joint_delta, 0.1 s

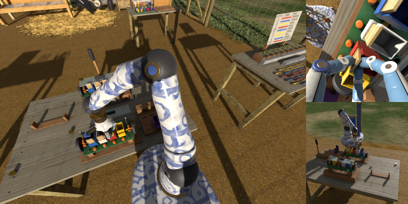R joints 6 33 53 116 -35 49 68, 381 242 153, -1 0 -100, 100 -2 -1, 8, tips 0 -14 146, 8 7 145, -8 7 144. Torso joints 584. Base. Camera 12 123 784, 60 -23 -77, -36 -93 0

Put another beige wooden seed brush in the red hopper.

R523478520496525520476515t500493500i508503502m492503502 B500500500
